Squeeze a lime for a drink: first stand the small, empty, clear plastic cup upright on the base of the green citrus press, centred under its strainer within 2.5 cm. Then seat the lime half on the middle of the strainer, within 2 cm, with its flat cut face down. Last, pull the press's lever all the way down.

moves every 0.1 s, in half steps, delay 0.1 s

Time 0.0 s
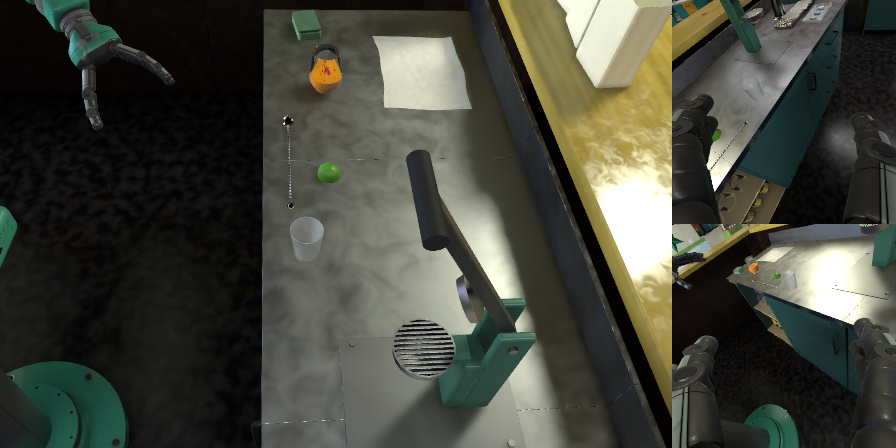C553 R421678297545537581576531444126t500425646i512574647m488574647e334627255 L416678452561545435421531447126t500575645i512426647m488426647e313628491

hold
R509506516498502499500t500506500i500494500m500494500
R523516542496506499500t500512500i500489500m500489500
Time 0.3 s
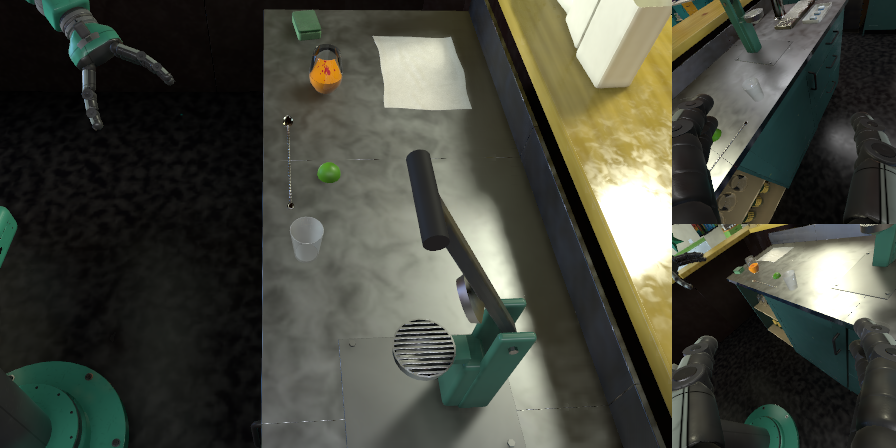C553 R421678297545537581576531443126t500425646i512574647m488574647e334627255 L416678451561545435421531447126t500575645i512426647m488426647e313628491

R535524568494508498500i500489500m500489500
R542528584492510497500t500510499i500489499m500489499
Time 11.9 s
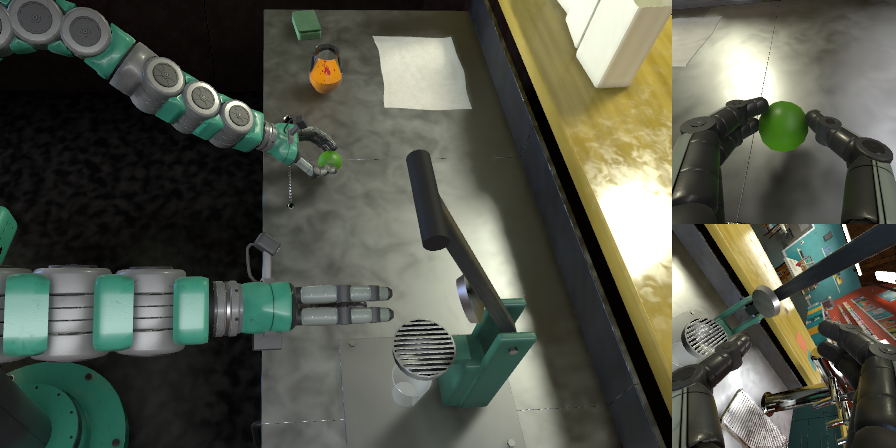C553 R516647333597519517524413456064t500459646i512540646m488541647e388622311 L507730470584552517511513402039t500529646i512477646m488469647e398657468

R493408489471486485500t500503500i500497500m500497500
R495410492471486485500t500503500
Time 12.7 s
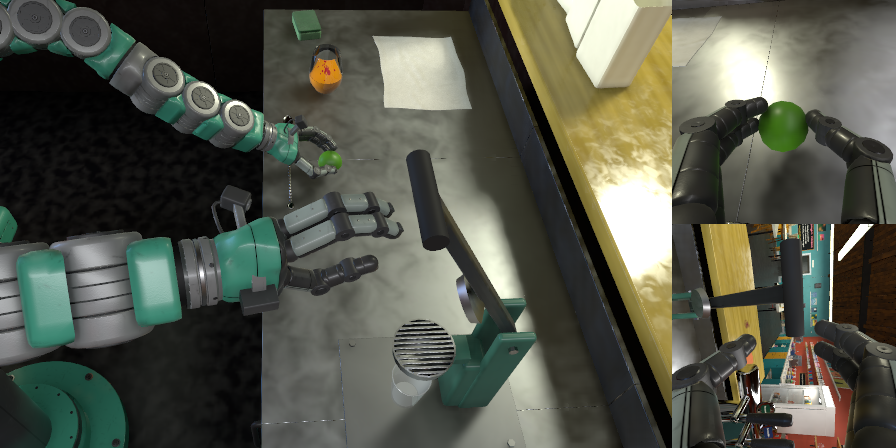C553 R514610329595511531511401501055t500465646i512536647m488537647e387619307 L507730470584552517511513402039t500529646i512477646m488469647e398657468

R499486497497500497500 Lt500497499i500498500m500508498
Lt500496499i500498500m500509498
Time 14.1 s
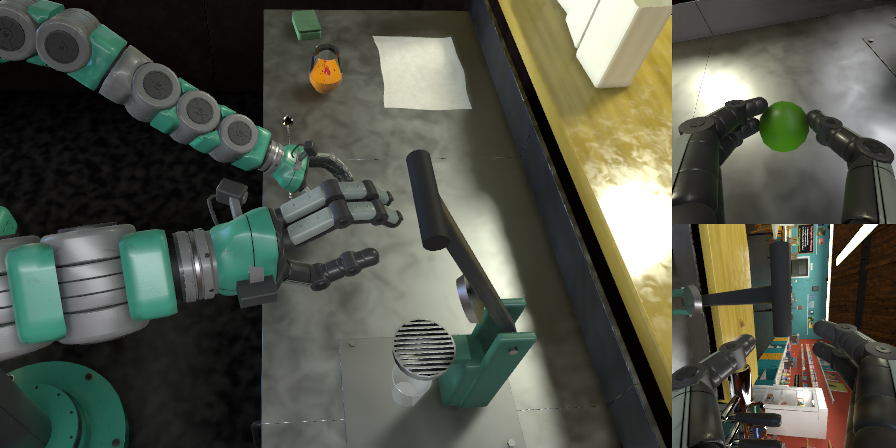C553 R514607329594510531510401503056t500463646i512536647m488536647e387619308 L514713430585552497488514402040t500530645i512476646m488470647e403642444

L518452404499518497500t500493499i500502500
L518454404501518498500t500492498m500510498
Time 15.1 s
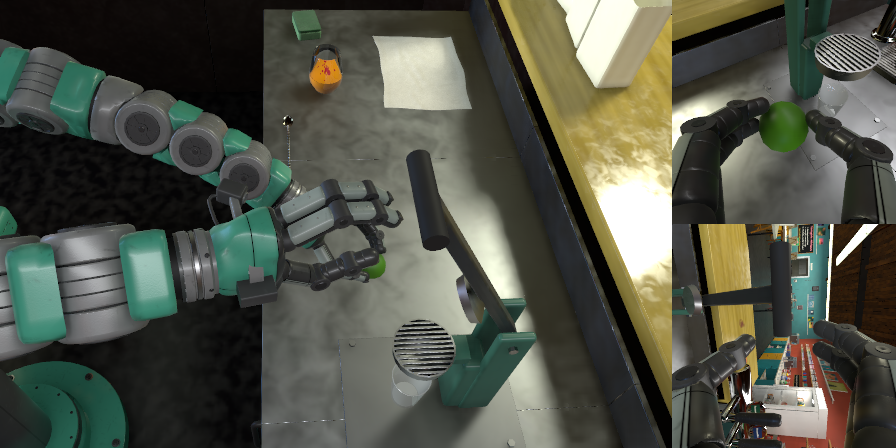C553 R514607329594510531510401503056t500463646i512536647m488536647e387619308 L523690375580553470457514411038t500529645i512478645m488469647e407637407

L537474411497514497500
L543488418496510499500
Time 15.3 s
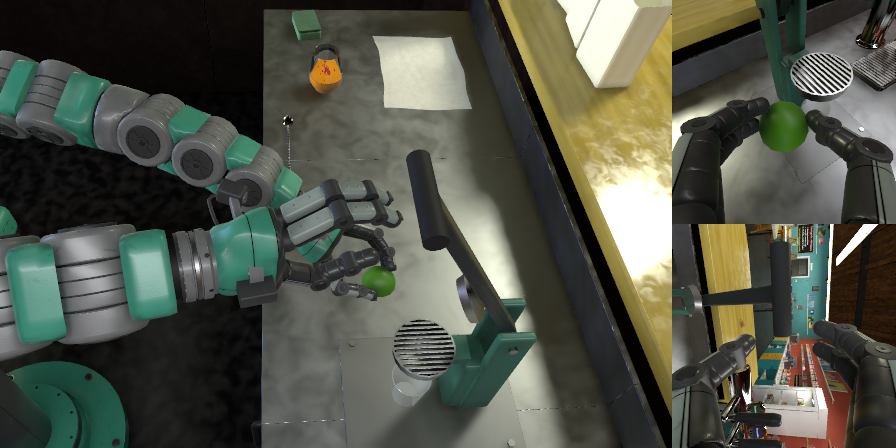C553 R514607329594510531510401503056t500463646i512536647m488536647e387619308 L526687368579553467454514412038t500529645i512478645m488469647e410640404

L550494429496506499500
L553504436
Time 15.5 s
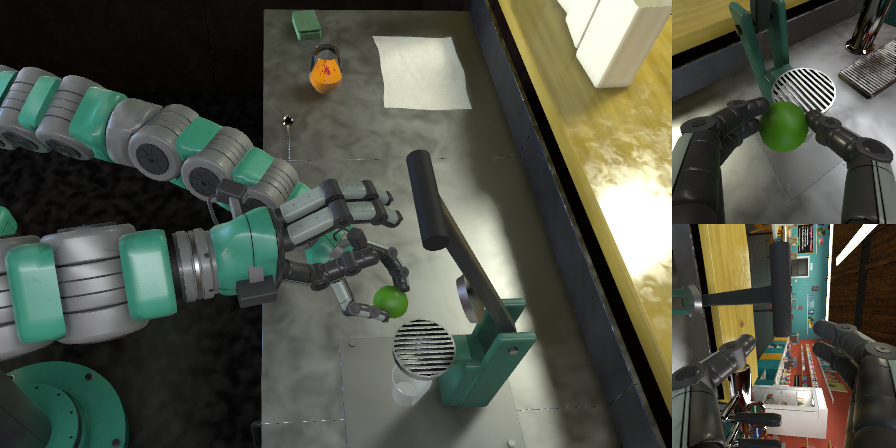C553 R514607329595510531510401503056t500463646i512536647m488536647e387619308 L531686356577553464450513414038t500529645i512478645m488469647e416645403

L550512450
L540514466
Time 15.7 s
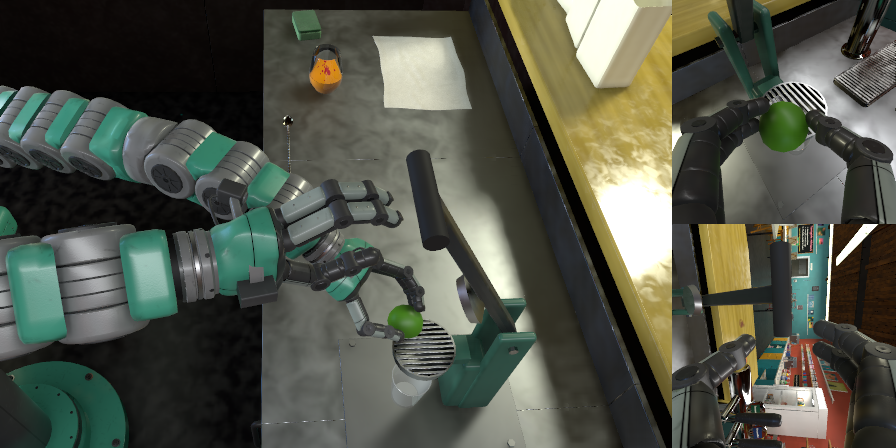C553 R514607329594510531510401503056t500463646i512536647m488536647e387619308 L535686351576553463450513415038t500529645i512478645m488469647e423652400

L529516479500500496500
L521516489
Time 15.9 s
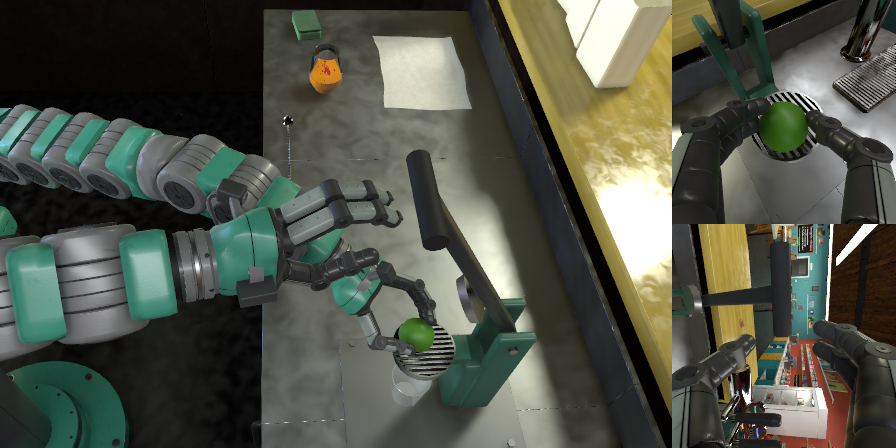C553 R514607329594510531510401503056t500463646i512536647m488536647e387619308 L540689346576553463449513415038t500529645i512478645m488469647e428660398

L512518491t500494499i500499500m500510498
L508520495t500495499
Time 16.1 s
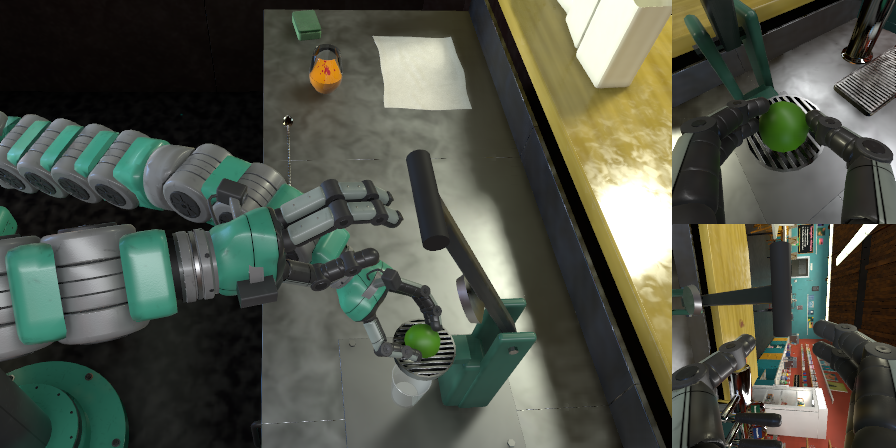C553 R514607329594510531510401503056t500463646i512536647m488536647e387619308 L541690344577552463449513415038t500529645i512478645m488469647e431664396

L505512498
Lt500496500i500497501m500508499
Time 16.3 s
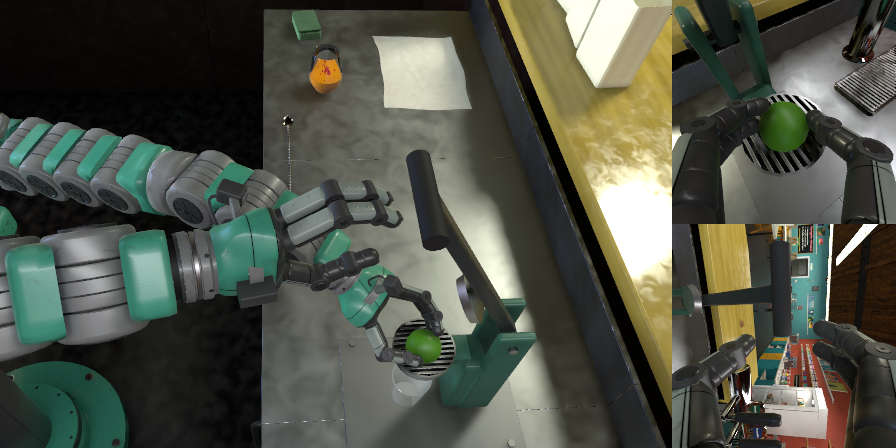C553 R514607329594510531510401503056t500463646i512536647m488536647e387619308 L542692344577552463450514415039t500530646i512478645m488469647e431666395

Li500498501
Lt500495499
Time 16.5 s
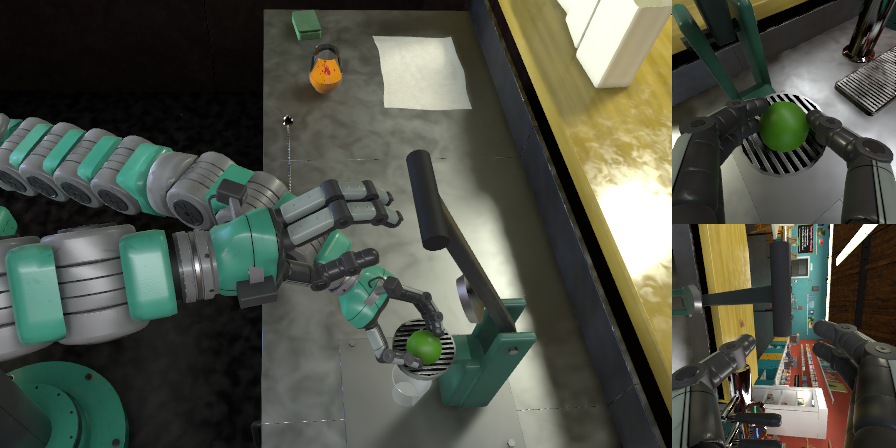C553 R514607329594510531510401503056t500463646i512536647m488536647e387619308 L542692344577552463450514415040t500530646i512477646m488470647e431666395

Lt500496499i500499500m500507499
hold
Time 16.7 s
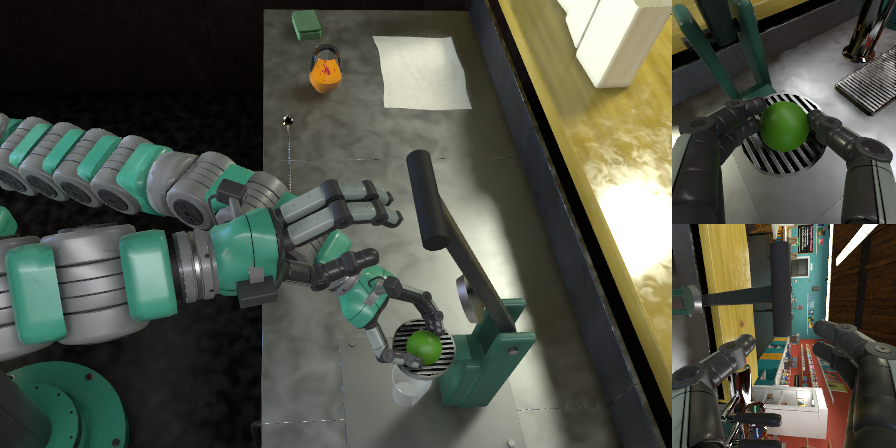C553 R514607329594510531510401503056t500463646i512536647m488536647e387619308 L542692344577552463450514415040t500530646i512476646m488470647e431666395

R504500501500504500500t500501500m500499500 Lt500497499m500505499
R514502507500512500500i500499500 Lt500499500m500501500
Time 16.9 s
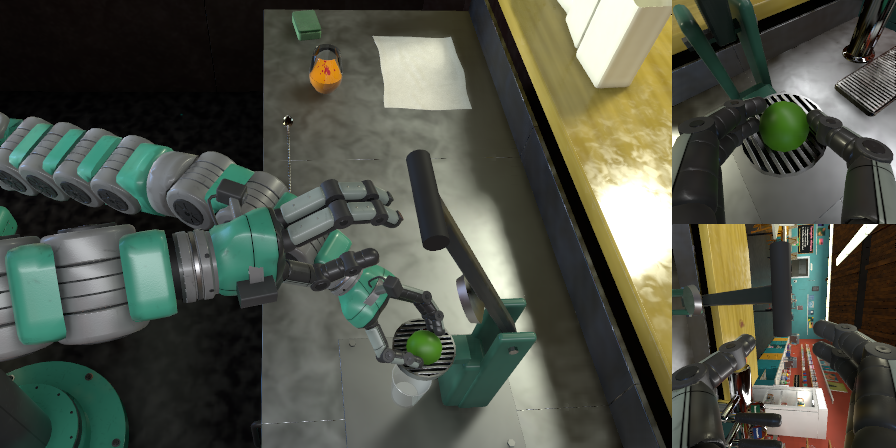C553 R514607329595510531510401503055t500463646i512536647m488536647e387619308 L542692344577551463450514415041t500531646i512476646m488469647e431666395

R527502512500520500500i500499500 Lt500501500m500499500
R536504518500526500500t500504500i500497500m500497500 Lt500501500i500499500m500498500
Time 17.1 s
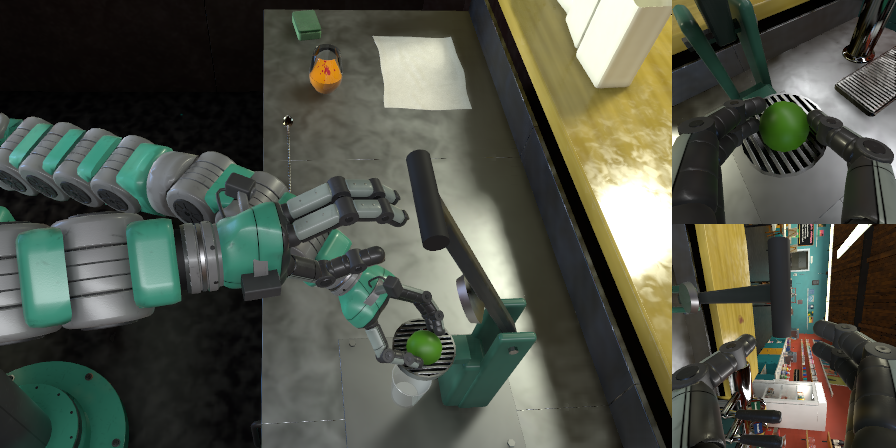C553 R516607330596510525510401503055t500464646i512535647m488535647e388618310 L542692344577551463450514415042t500531646i512475646m488469647e431666395

R548510520500528500500i500497500m500497500 Lt500502500i500497500m500498500
R561518518500522500500i500498500 Lt500503500i500496500m500498500
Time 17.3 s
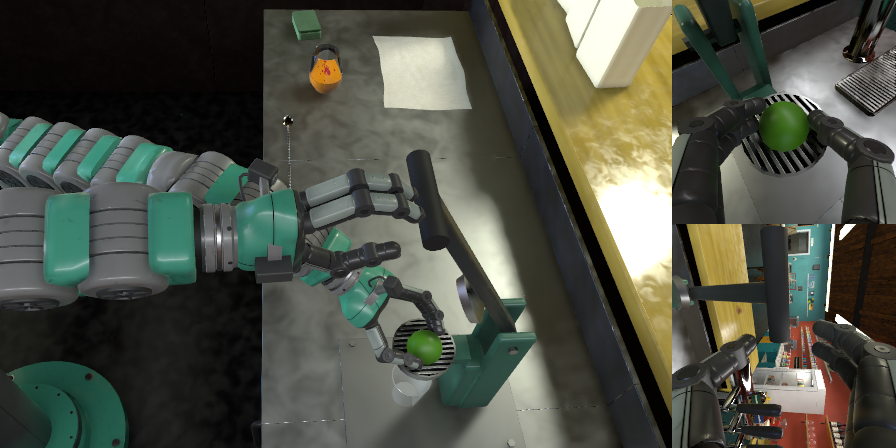C553 R520608332598510515510401502052t500466646i512534647m488534647e390616316 L542692344577551463450514415043t500532646i512475646m488468647e431666395

R568516512500514500500t500501500m500499500 L495494502t500504500i500496500m500497500
R565520509t500505500i500495500m500495500 L479478510t500508500i500489501m500492500
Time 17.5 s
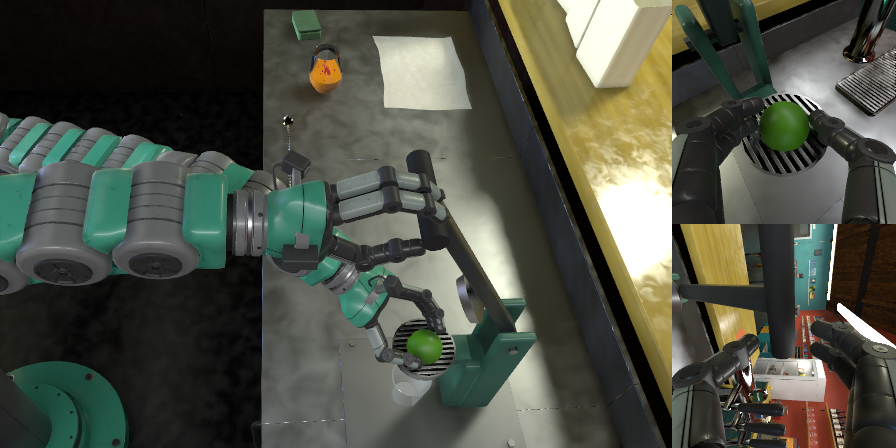C553 R528610334599511509511401501049t500467646i512533647m488533647e395617323 L542692344577551463450514415047t500534646i512473646m488467647e431666395

R552518504t500505500i500491500m500495500 L463462520t500502500i500494501m500497500
R536512500t500505500i500495500m500495500 L452464531499498504500t500506499i500490500m500493499
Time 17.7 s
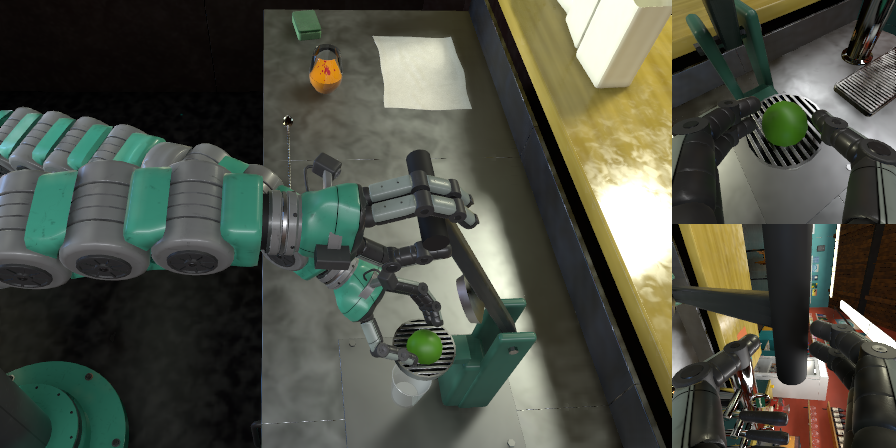C553 R534611334599512508511401501045t500469646i512531647m488531647e404623328 L539689345578551463450514415055t500538646i512468647m488463647e429661396

R527512501t500506500i500494500m500494500 L451462542498496506500t500506500i500491500m500493500
R515506501t500511500i500492500m500490500 L445466550498496506500m500495500
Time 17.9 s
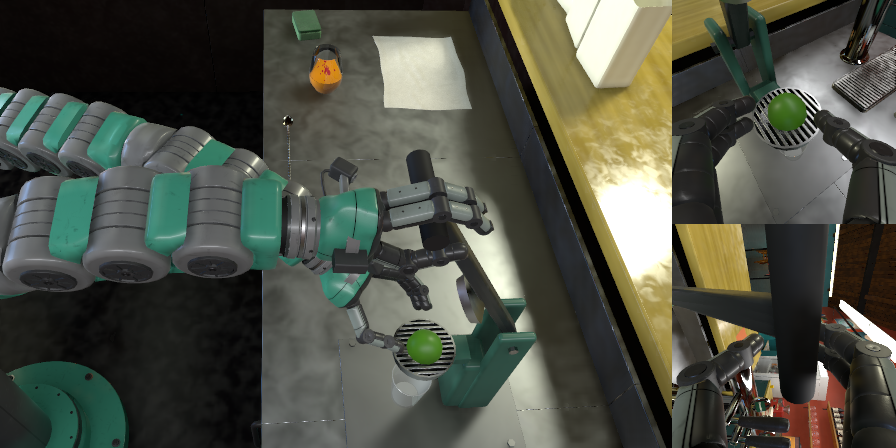C553 R538613334599511507511401501038t500472646i512527647m488528647e409627330 L534685349578551463451512414060t500539646i512464647m488461647e423653398

R508504501t500513500i500488500m500488500 L441476561497494508500t500504500
Rt500505500i500492500m500491500 L437480566497492509500
